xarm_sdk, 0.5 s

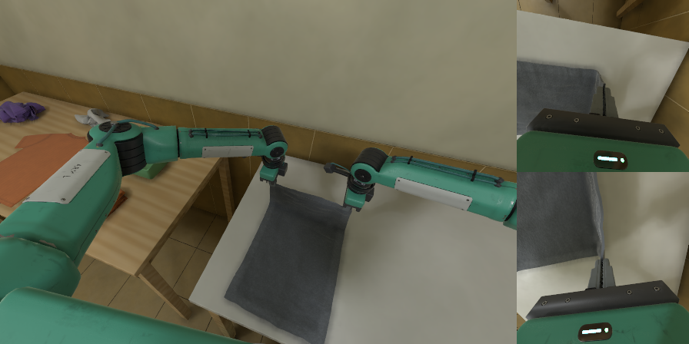R 612 -179 939, 11 -1 -99, 98 -18 11, 3. L 668 72 940, 16 -3 -99, 97 -20 16, 3. Base. Head 12 46. Camera 136 15 1544, 68 14 -72, 20 -98 0
right.set_servo_cartesian([611.9, -178.5, 939.0, 173.6, -0.5, 79.4])
right.set_gripper_position(21)
left.set_servo_cartesian([667.6, 71.7, 940.0, 170.7, -0.4, 78.1])
left.set_gripper_position(21)
base.move(0.0, 0.0, 0.0)
head.move(11.6, 45.9)

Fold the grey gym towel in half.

right.set_servo_cartesian([543.1, -166.2, 967.8, 169.0, -0.2, 79.0])
right.set_gripper_position(31)
left.set_servo_cartesian([599.8, 84.4, 969.8, 169.0, 0.0, 76.3])
left.set_gripper_position(28)
base.move(0.2, 0.2, 0.0)
head.move(11.4, 45.9)
